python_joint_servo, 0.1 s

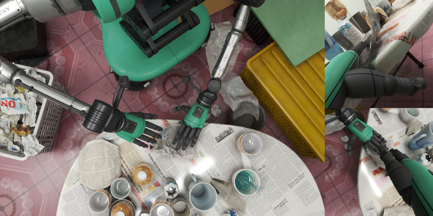R joints -43 69 48 135 74 -61 0, 372 -320 577, -33 -5 -94, 83 46 -31, 29, tips 55 104 75, 27 143 97, 4 153 102, -18 145 98, -40 123 85. L joints 51 6 -72 57 -67 7 93, 493 -174 348, 17 -40 -90, -39 81 -43, 96, tips 83 -8 103, 27 -143 97, 4 -153 102, -17 -144 99, -40 -123 85. Torso joints 37. Camera 495 -291 1375, -12 9 -99, 58 81 0
right.servo_j([-0.753, 1.198, 0.837, 2.361, 1.298, -1.057, 0.006])
right.gripper.move(0.029)
right.move_thumb(0.055, 0.104, 0.075)
right.move_index(0.027, 0.143, 0.097)
right.move_middle(0.004, 0.153, 0.102)
right.move_ring(-0.018, 0.145, 0.098)
right.move_little(-0.040, 0.123, 0.085)
left.servo_j([0.897, 0.099, -1.261, 1.003, -1.173, 0.130, 1.623])
left.gripper.move(0.096)
left.move_thumb(0.083, -0.008, 0.103)
left.move_index(0.027, -0.143, 0.097)
left.move_middle(0.004, -0.153, 0.102)
left.move_ring(-0.017, -0.144, 0.099)
left.move_little(-0.040, -0.123, 0.085)
torso.move(0.037)

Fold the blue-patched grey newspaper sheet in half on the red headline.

right.servo_j([-0.682, 1.483, 0.794, 2.237, 1.424, -1.086, 0.123])
right.gripper.move(0.030)
right.move_thumb(0.056, 0.104, 0.075)
right.move_index(0.026, 0.143, 0.097)
right.move_ring(-0.018, 0.144, 0.098)
right.move_little(-0.040, 0.123, 0.086)
left.servo_j([0.898, 0.098, -1.262, 1.001, -1.172, 0.131, 1.624])
left.move_thumb(0.083, -0.010, 0.103)
left.move_middle(0.004, -0.154, 0.102)
left.move_ring(-0.017, -0.143, 0.100)
